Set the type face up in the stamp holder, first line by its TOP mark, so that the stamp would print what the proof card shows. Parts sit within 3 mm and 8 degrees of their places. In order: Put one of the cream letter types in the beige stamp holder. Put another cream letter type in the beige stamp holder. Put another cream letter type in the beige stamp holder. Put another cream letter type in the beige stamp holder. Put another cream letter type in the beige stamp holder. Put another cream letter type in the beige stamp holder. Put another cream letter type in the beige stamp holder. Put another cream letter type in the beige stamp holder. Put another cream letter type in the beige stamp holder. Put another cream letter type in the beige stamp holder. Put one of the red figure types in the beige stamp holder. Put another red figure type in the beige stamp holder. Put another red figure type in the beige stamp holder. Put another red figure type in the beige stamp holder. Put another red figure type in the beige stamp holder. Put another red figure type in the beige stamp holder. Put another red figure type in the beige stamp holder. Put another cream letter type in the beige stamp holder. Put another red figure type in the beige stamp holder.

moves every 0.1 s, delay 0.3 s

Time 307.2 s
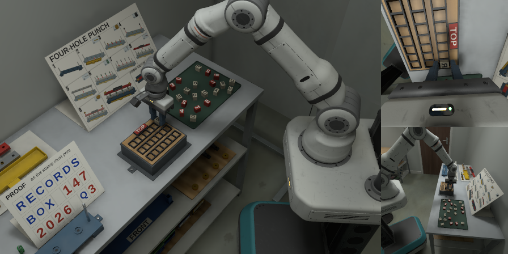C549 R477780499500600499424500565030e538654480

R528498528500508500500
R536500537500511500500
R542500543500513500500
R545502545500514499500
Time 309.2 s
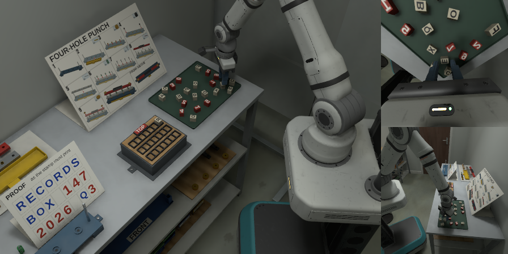C549 R536788559500600500477500597030e566653517

R500508500
R500512500
R500513500
R500510500
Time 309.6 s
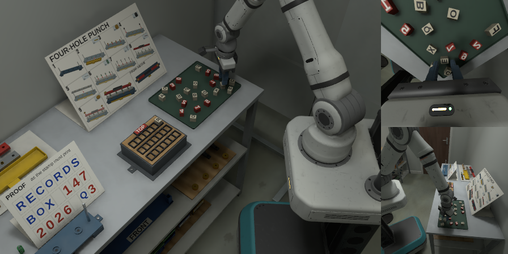C549 R537789559500600500477500597030e566653517

R500507500
hold
hold
R500499500500500500470
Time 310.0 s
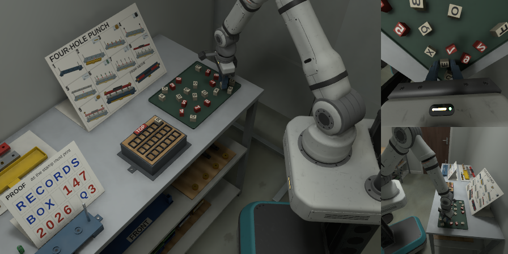C549 R537794559500600500477500597030e564657519

hold
R500500500
hold
hold
hold
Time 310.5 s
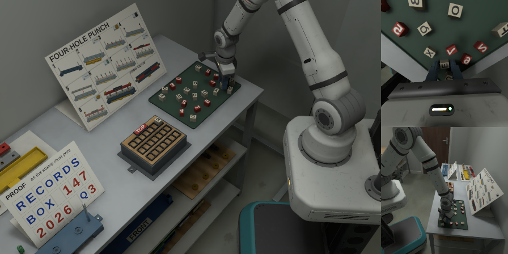C549 R537795559500600500477500597030e564657520

hold
hold
hold
hold
